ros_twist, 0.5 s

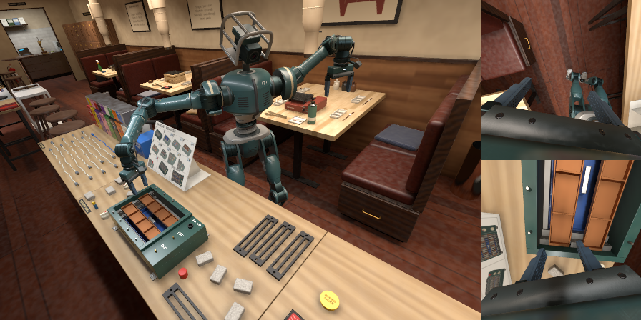R 267 -655 142, 1 0 -100, 73 -68 0, 58. L 329 352 432, 0 0 -100, 0 -100 0, 110. Base. Camera 1269 -425 814, -81 22 -54, 32 94 -9

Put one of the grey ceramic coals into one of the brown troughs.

right_twist: {linear: {x: -0.194, y: -0.101, z: -0.054}, angular: {x: -0.01, y: 0.00, z: 0.60}}
right_gripper: {position: 0.058}
left_twist: {linear: {x: 0.000, y: 0.000, z: 0.000}, angular: {x: 0.00, y: 0.00, z: 0.00}}
left_gripper: {position: 0.110}
cmd_vel: {linear: {x: 0.000, y: 0.000}, angular: {z: 0.000}}
